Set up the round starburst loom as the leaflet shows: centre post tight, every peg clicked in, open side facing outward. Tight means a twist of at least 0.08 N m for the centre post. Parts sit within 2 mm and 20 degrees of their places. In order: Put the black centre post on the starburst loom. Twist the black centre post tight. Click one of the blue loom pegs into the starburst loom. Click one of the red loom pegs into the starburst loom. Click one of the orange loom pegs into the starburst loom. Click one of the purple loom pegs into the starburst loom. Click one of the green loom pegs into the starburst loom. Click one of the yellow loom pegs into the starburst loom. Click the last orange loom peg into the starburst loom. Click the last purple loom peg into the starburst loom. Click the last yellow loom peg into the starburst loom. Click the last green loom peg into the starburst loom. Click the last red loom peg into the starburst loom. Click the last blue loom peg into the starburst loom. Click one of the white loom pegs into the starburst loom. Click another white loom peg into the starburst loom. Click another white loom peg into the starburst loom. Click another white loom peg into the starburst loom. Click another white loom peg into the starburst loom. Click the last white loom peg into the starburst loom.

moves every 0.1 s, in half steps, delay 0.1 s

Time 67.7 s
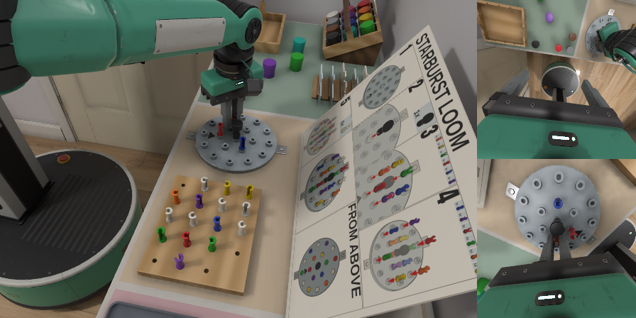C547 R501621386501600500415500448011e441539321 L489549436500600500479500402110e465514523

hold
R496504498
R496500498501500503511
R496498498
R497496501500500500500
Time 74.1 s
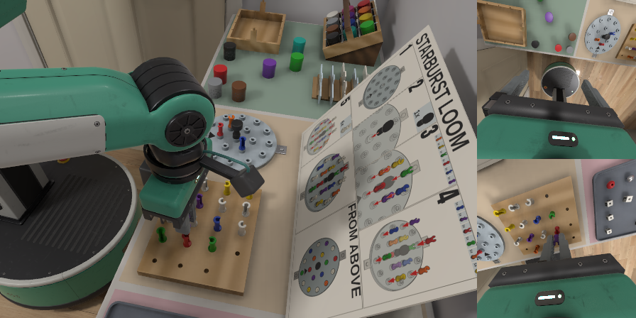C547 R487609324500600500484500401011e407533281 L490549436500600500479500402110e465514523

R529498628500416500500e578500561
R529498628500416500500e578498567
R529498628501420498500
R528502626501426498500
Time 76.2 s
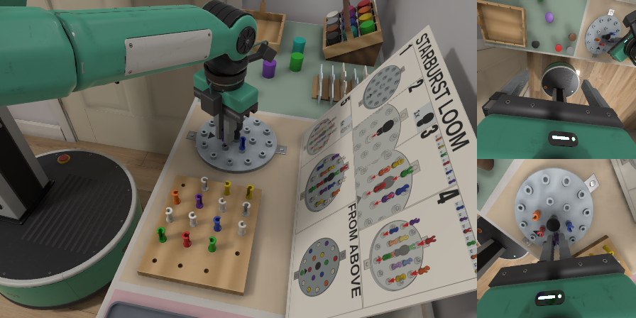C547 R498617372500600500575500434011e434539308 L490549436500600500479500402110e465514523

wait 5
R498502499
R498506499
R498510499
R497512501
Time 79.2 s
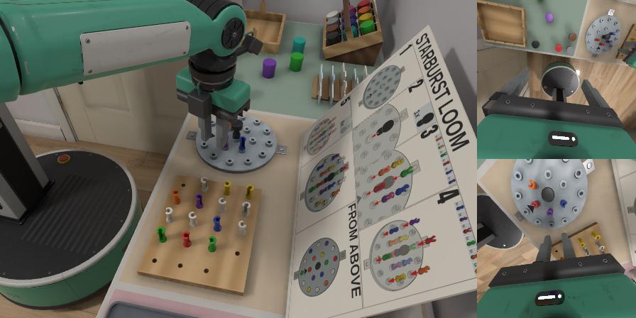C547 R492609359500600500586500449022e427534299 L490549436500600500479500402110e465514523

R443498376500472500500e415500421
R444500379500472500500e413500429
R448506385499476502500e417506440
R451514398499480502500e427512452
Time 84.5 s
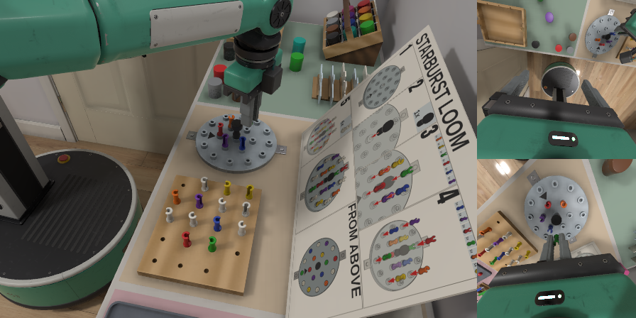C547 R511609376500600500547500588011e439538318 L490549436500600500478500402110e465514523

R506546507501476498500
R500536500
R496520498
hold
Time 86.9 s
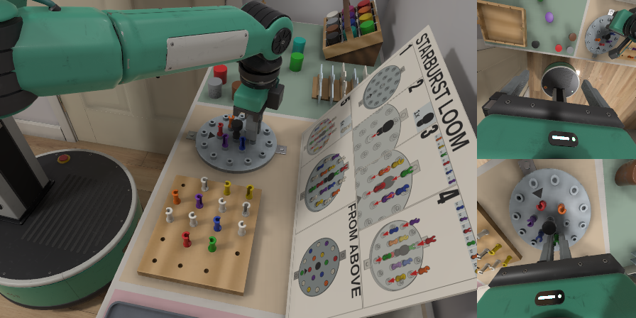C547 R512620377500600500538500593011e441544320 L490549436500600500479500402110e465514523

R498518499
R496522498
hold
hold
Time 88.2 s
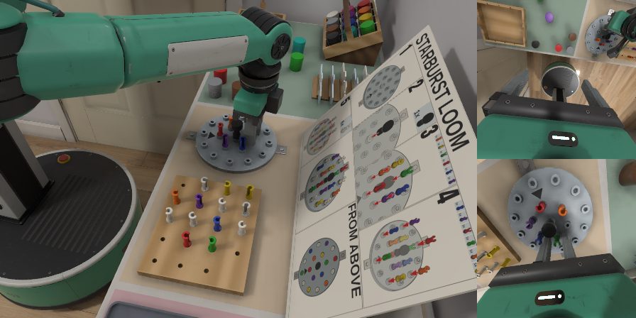C547 R512621377500600500538500593022e441545320 L490549436500600500478500402110e465514523

R497446497
R493436490500502500500
R485448465
R474472436500504500500
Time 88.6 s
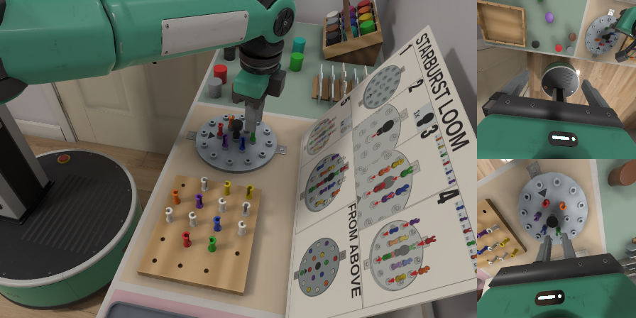C547 R511610374500600500538500592022e439538317 L490549436500600500479500402110e465514523

R464488403
R457496389500502500500e446494419
R457508389500502500500e445496426
R461520404500502500500
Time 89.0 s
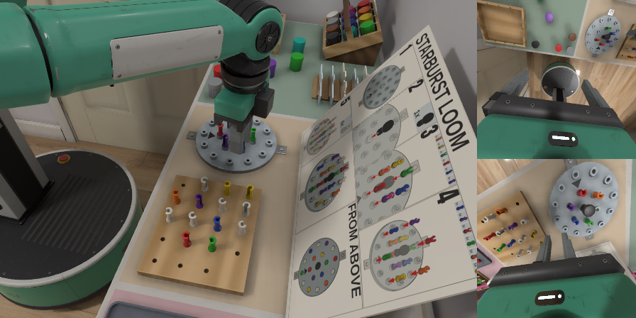C547 R503609352500600500540500592022e428536300 L490549436500600500479500402110e465514523

R474528436
R487528470
R495516491500502500500
hold
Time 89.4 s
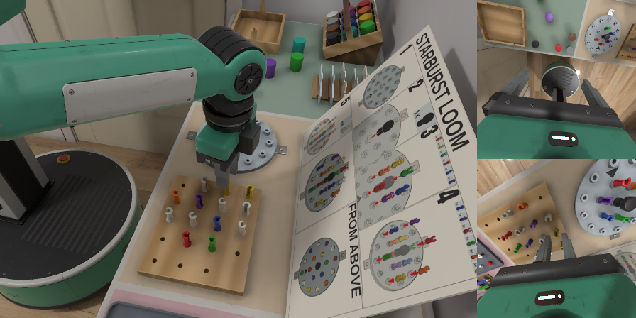C547 R500614343500600500541500591022e423539294 L490549436500600500479500402110e465514523

hold
hold
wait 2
R499498502
hold
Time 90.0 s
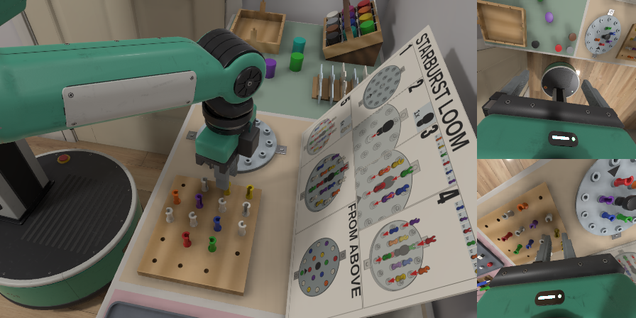C547 R500614343500600500542500591022e423539294 L490549436500600500479500402110e465514523

hold
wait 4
R497508501
R497518501
R498528499
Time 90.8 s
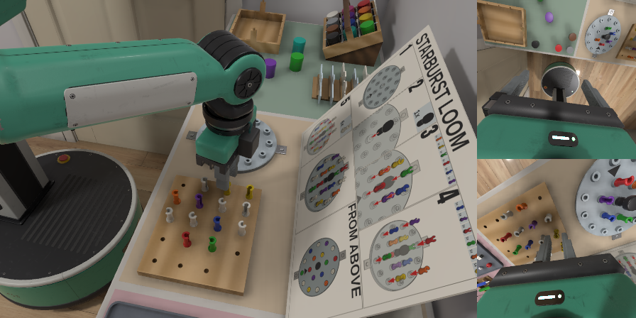C547 R500616344500600500541500591022e423540294 L490549436500600500479500402110e465514523

R500530500
R498526499
R497516501
R497508501
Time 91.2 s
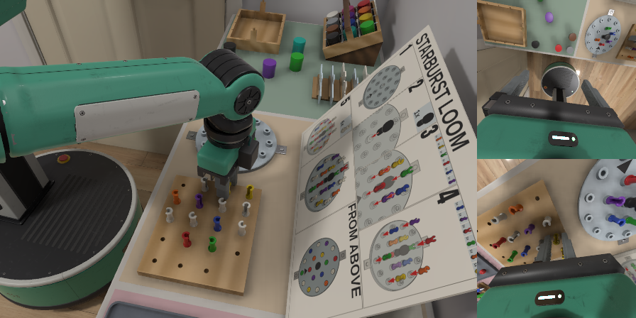C547 R500622343500600500542500591022e423543295 L490549436500600500479500402110e465514523

hold
hold
R498498499500500500478
hold
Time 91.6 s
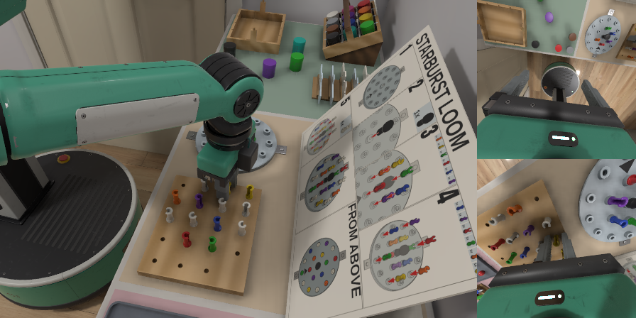C547 R500622343500600500541500591016e423543295 L490549436500600500479500402110e465514523

hold
hold
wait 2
R497478501
R499456502500506500500
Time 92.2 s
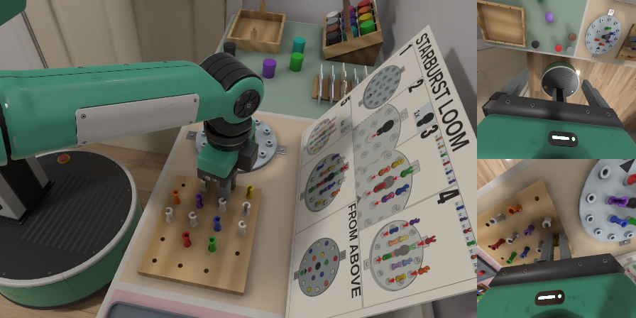C547 R500621343500600500541500591011e423542295 L490549436500600500479500402110e465514523

R500428509500540500500
R504414521500578500500
R511424559500604500500e531460538
R519452600501614503500e551472564
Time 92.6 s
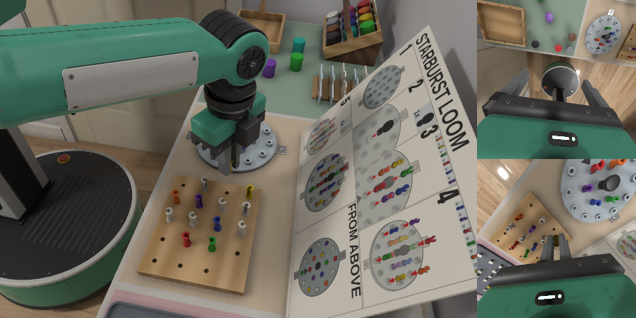C547 R501607346500600500573500569011e423537295 L489549436500600500479500402110e465514523

R527476628501620503500e566484588
R531492634500620500500e565492596
R528504626499622497500
R522514608501620498500
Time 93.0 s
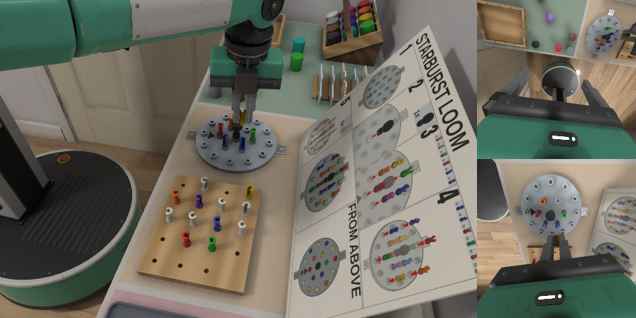C547 R507604376499600499597500477011e438532316 L490549436500600500479500402110e465514523

R512538567501612498500
R504560530501598498500
R499562506501560498500
R498548499
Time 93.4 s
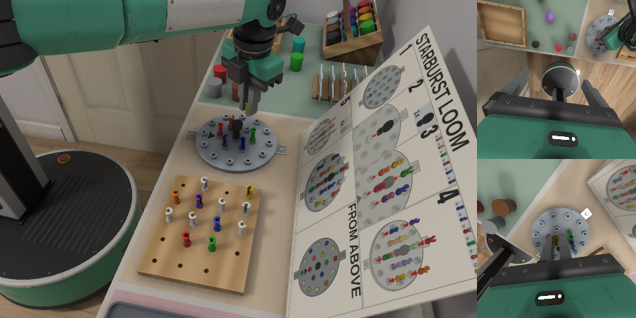C547 R509614385500600500563500422011e442537324 L490549436500600500478500402110e465514523

R499526497500504500500
hold
hold
hold
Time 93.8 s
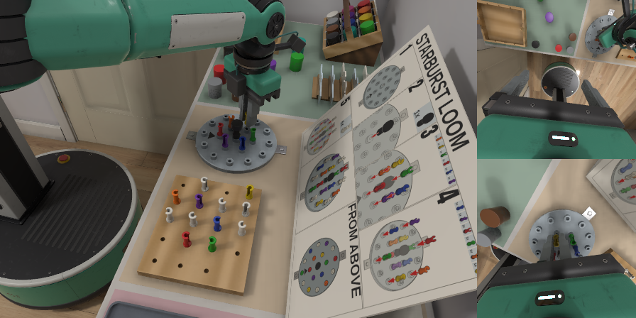C547 R509618385500600500561500421011e442539325 L490549436500600500479500402110e465514523

hold
hold
hold
R496498498
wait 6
R496502498
R496506498
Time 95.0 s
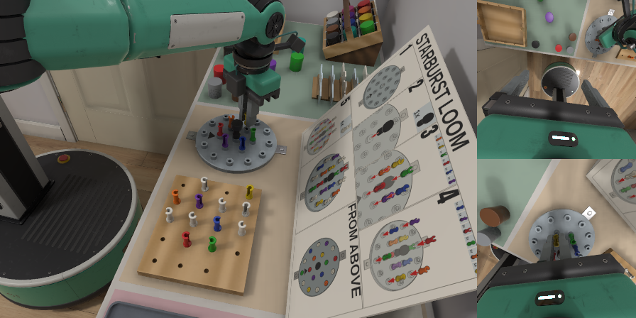C547 R509618385500600500561500421011e442539324 L490549436500600500479500402110e465514523

R498510499
R498512499
R498512499
R498514499
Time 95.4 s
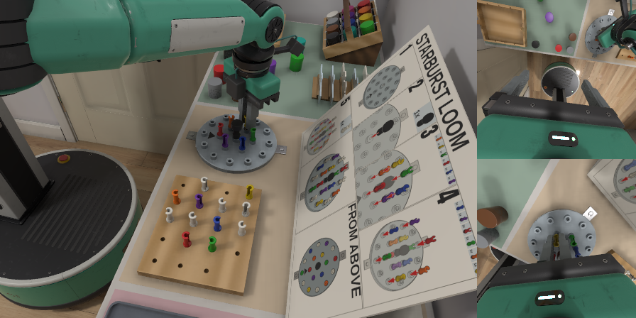C547 R509620385500600500561500421011e442540325 L490549436500600500479500402110e465514523

R498518499
R496522498
hold
hold
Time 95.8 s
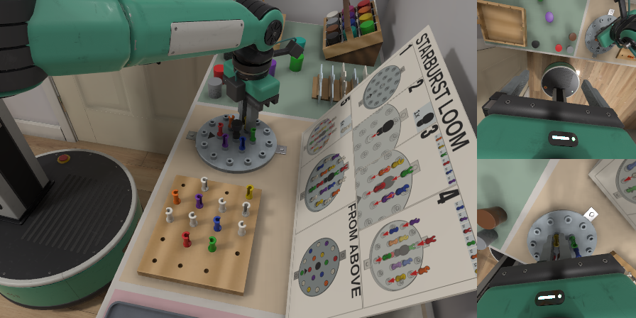C547 R509622385500600500561500421011e443541325 L489549436500600500479500402110e465514523

hold
R496504498
R496500498500500500511
R496498498
R498496499
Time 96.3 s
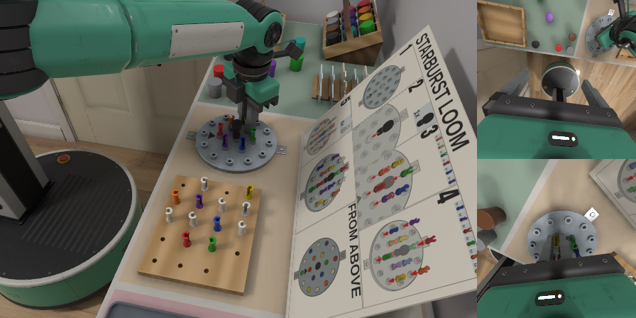C547 R509622385500600500561500421022e442541324 L490549436499600500479500402110e465514523

hold
R498494499
R498480499
R498462499
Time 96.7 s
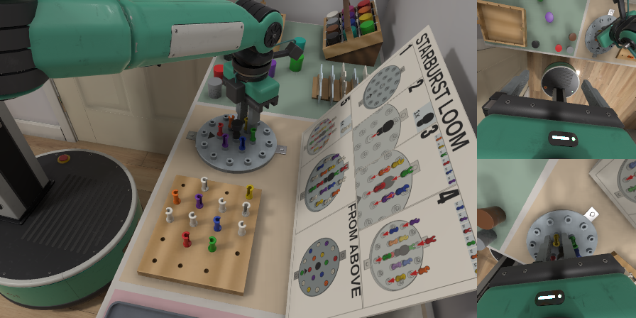C547 R509621385500600500561500421022e442540324 L490549436500600500479500402110e465514523

R493444495500502500500
R487438485500504500500e491462485
R469452456500506500500
R450472425500506500500
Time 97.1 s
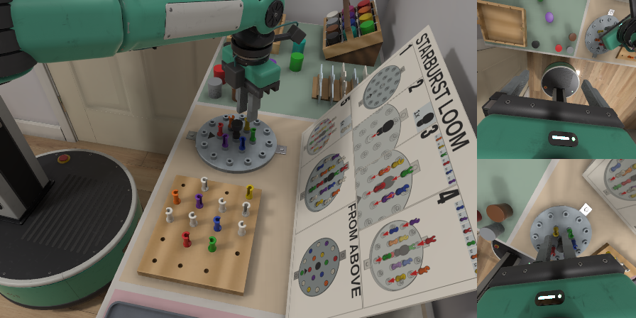C547 R508610383500600500560499420022e439533319 L490549436500600500479500402110e465514523

R435490399502506501500
R427496389502506501500
R422500385
R422500385499504502500
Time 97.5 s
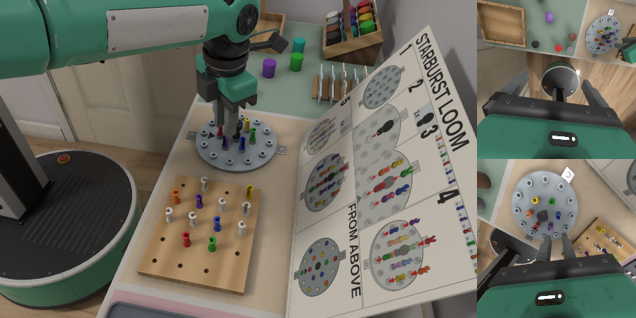C547 R494608362500600500556500417022e425531297 L490549436500600500479500402110e465514523

R426508391499506502500e419500421
R434520403e424502434
R455528434500504500500e451512459
R476528465
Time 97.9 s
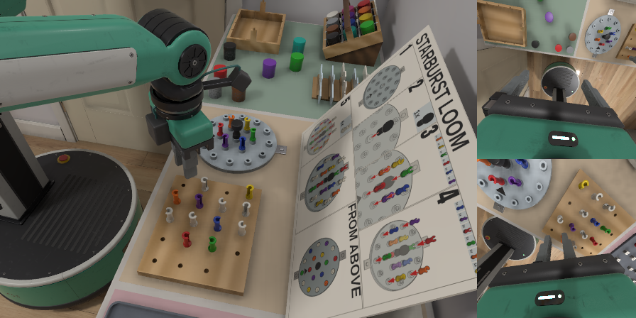C547 R480611340500600500554500416022e409531283 L489549436500600500479500402110e465514523

R491518490
R496508498
hold
hold
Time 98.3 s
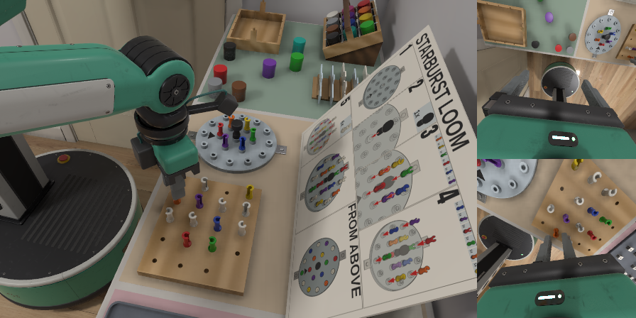C547 R478614338500600500553500415022e408533282 L490549436500600500479500402110e465514523

hold
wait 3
R499498502
R500498504
hold
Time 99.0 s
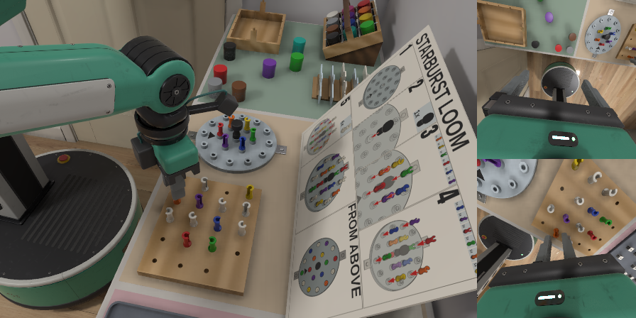C547 R478614338500600500553500415022e408533282 L490549436500600500479500402110e465514523

hold
R498498499
hold
hold
hold
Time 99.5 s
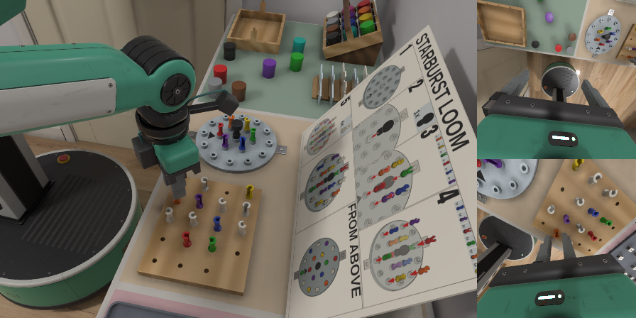C547 R478614338500600500553500415022e408533282 L490549436500600500479500402110e465514523

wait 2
R497508501
R497518501
R499526502
R499528502
R497526501
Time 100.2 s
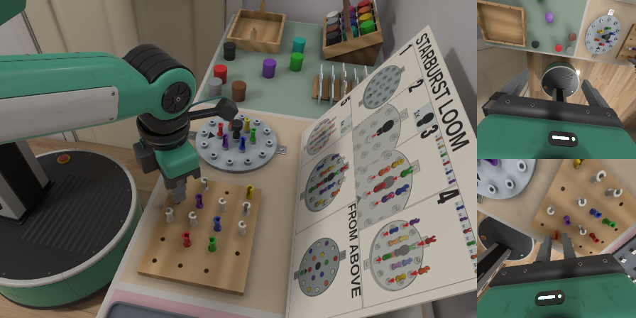C547 R479619338500600500553500415022e409535282 L490549436500600500479500402110e465514523

R497518501
hold
hold
R497498501500500500478
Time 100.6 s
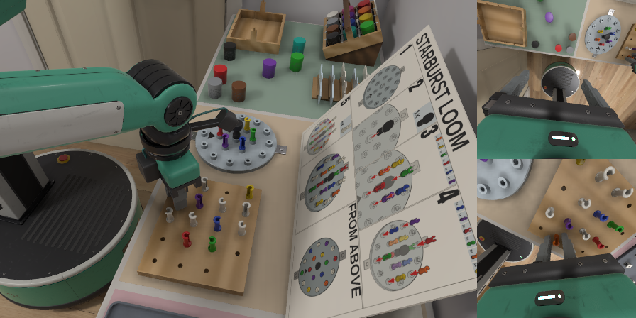C547 R478622338500600500553500415022e410536283 L490549436500600500479500402110e465514523

hold
hold
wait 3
R499484502
R501468503500506500500
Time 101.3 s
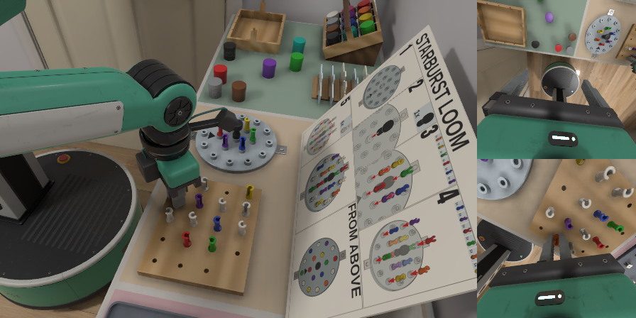C547 R478622338500600500553500415012e409536282 L490549436500600500479500402110e465514523

R512450512500530500500
R527442523500558500500
R554452546500578500500e555476548
R577468563499590502500
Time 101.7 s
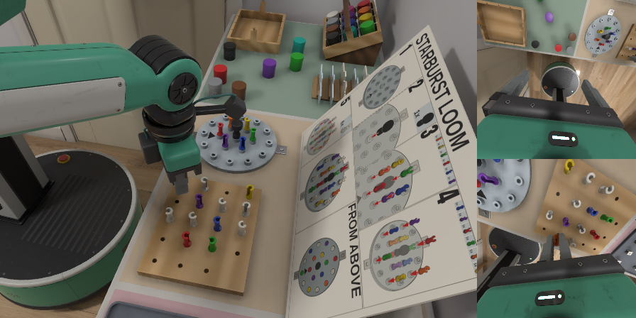C547 R483612341500600501526500404012e414531287 L489549436500600500479500402110e465514523

R590488574499592502500
R591500575498592499500
R582516567499586497500
R568528554499576497500
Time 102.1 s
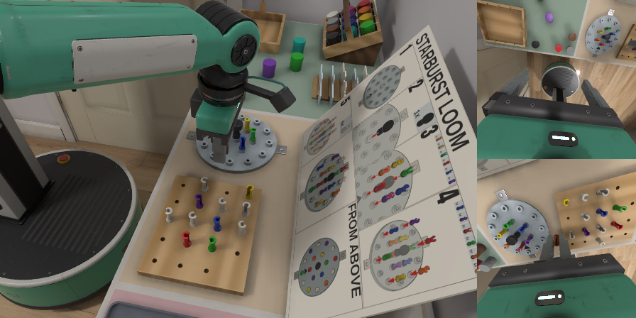C547 R502610356499600500461499408012e431532305 L490549436500600500479500402110e465514523

R540534533501560498500
R518532514501544498500
R504518502501524498500
R498506499
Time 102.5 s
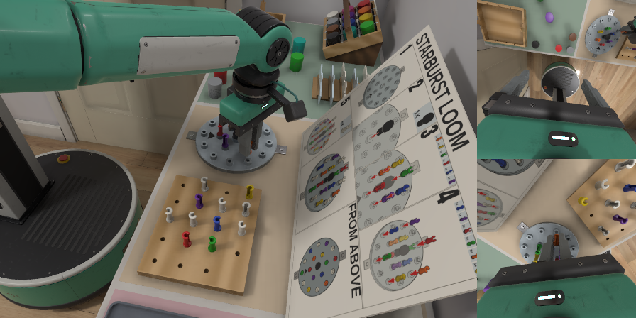C547 R509616363499600500430500429012e436536311 L490549436500600500478500402110e465514523

hold
hold
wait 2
R496498498
hold
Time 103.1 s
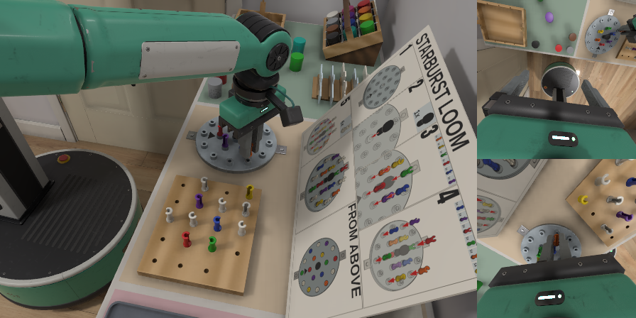C547 R510617363500600500427500431012e436536311 L490549436500600500479500402110e465514523

R496498498
R498498499500502500500
hold
hold
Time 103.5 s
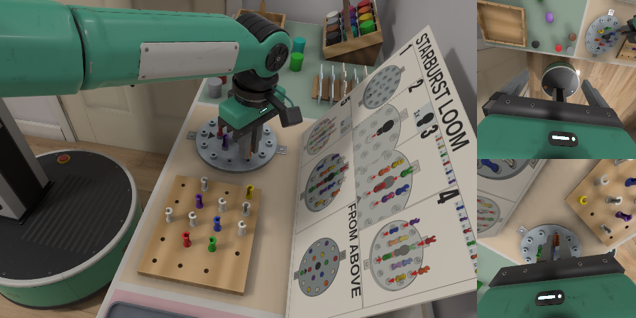C547 R509617362500600500427500432012e436536311 L490549436500600500479500402110e465514523

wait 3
R496504498
R496508498
R498512499
R499512502
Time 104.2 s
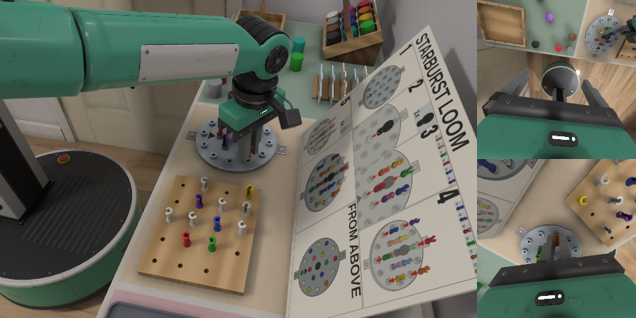C547 R509619362500600500427500432012e436537311 L490549436500600500479500402110e465514523

R497512501
R497514501
R497518501
R497522501
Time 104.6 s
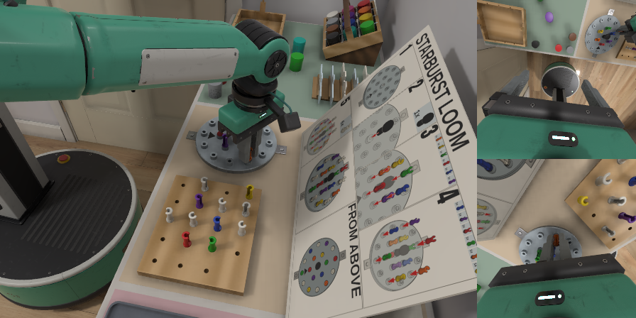C547 R509620362500600500427500432012e436538312 L489549436500600500478500402110e465514523

hold
R497514501500500500500
R496512498
hold
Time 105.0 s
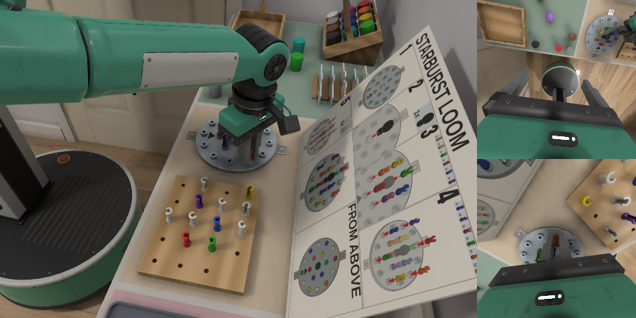C547 R510621363500600500427500432012e436538312 L489549436500600500479500402110e465514523

R496510498
R496506498
R496500498500500500510
hold
hold
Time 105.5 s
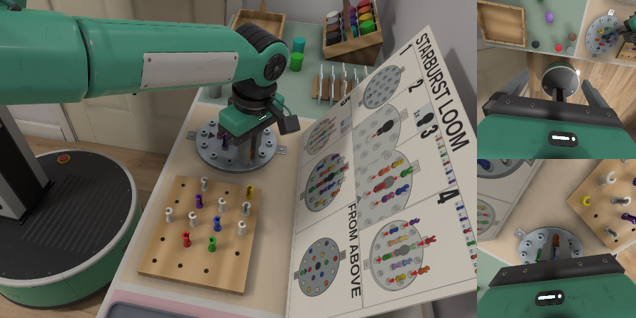C547 R510622362500600500427500432021e436538312 L490549436499600500479500402110e465514523

hold
R497494501
R497482501e504490506
R497468501e504482506
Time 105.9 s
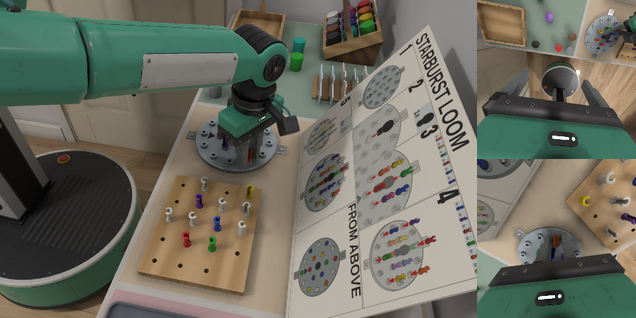C547 R509621362500600500427500432022e436537311 L490549436500600500479500402110e465514523

R496448498500498500500
R492436494500494500500
R476448474500494500500
R457470448500494500500
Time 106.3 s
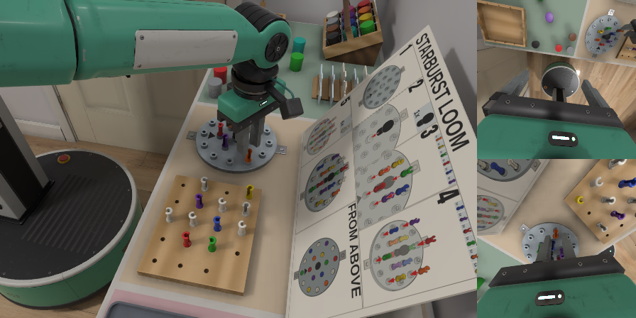C547 R508610361501600500429500430022e433531308 L490549436500600500479500402110e465514523

R438488422500494500500
R428496411502492501500
R428510411
R437520424499494502500
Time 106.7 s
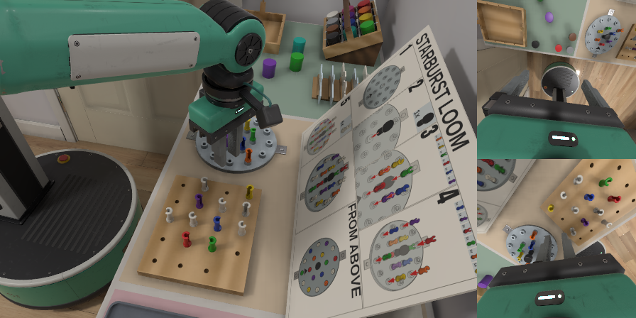C547 R496608345501600500432501427022e419530292 L490549436500600500479500402110e465514523

R458526451
R479526478e488508488
R492518492500498500500
hold
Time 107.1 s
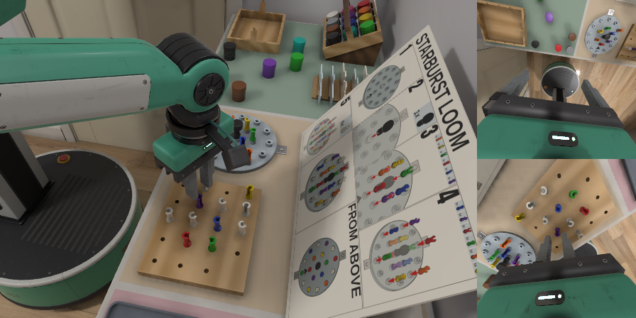C547 R488614336500600500434500425022e414531286 L490549436500600500479500402110e465514523

hold
hold
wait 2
R498498504
hold
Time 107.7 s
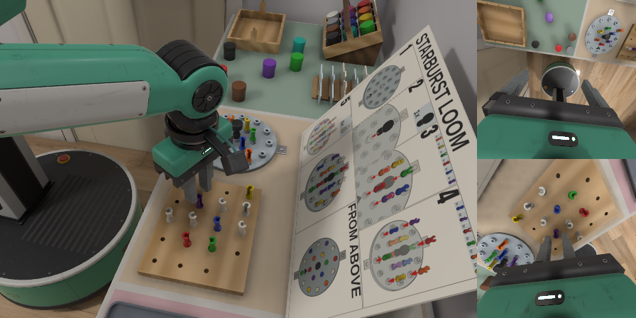C547 R488614336500600500434500425022e414531286 L490549436500600500479500402110e465514523

hold
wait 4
R499508502
R499518502
R498528499
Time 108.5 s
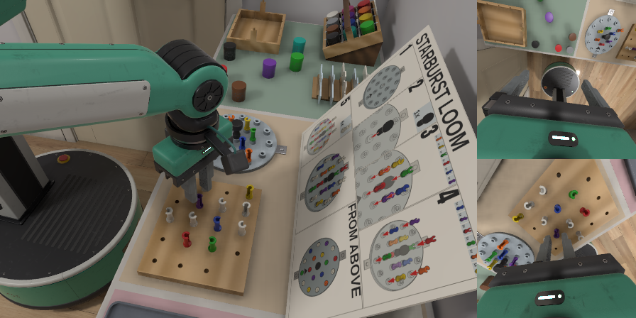C547 R488615336500600500434500425022e414532287 L490549436500600500479500402110e465514523

R498530499
R498524499
R499516502
hold
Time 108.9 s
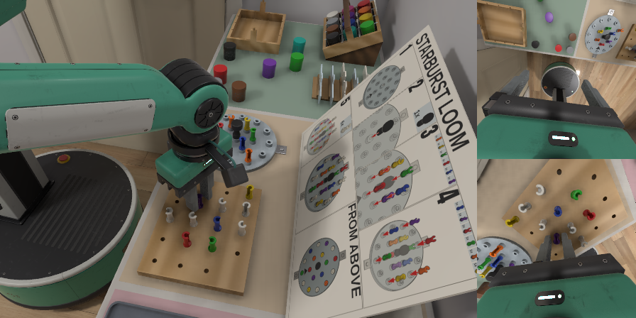C547 R488621336500600500434500425022e415535287 L490549436500600500479500402110e465514523

hold
hold
R498498499500500500478
hold
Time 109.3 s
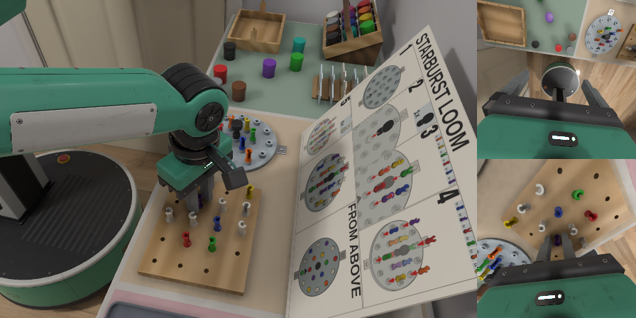C547 R488622336500600500434500425018e415535287 L490549436500600500479500402110e465514523

hold
R497498501
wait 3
R497482501
R499464502500498500500
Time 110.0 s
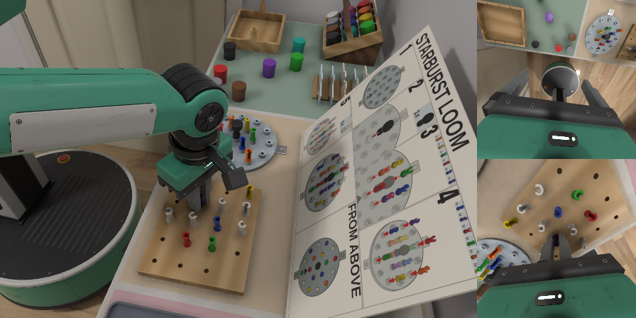C547 R488622336500600500434500425011e415535287 L490549436500600500479500402110e465514523

R504440511500482500500
R510430526500464500500
R526438560498450499500e538474538
R540460592500442500500e565482566
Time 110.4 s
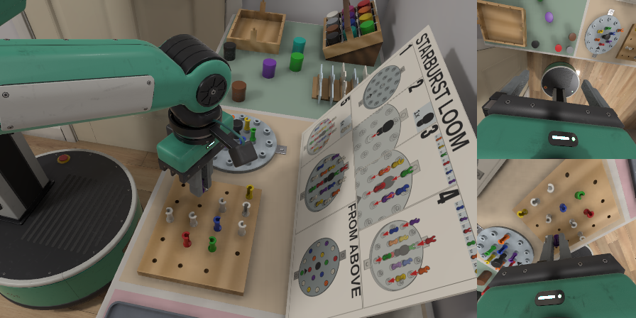C547 R490610340500600500448500414011e417529290 L489549436500600500479500402110e465514523

R553480613500436500500e577500582
R555492618500432500500e578510591
R554500620499430497500
R555498618501432498500
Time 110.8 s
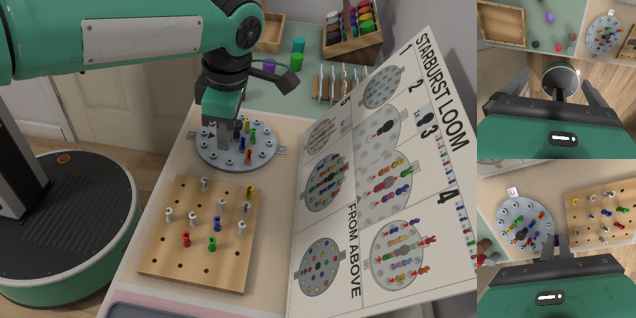C547 R500606360499600500487500401011e429529303 L490549436500600500479500402110e465514523

R552504615501434498500
R550510610501438498500
R537528584501446498500
R525542553501454498500
